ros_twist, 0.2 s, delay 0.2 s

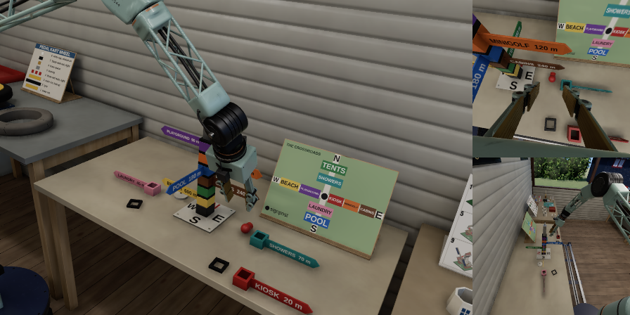R 461 -871 186, 44 7 -90, 3 -100 -6, 66. Camera -446 -1372 839, 78 45 -44, 53 -84 8

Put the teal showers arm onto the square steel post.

twist: {linear: {x: 0.027, y: -0.100, z: -0.164}, angular: {x: -0.07, y: 0.03, z: 0.02}}
gripper: {position: 0.066}
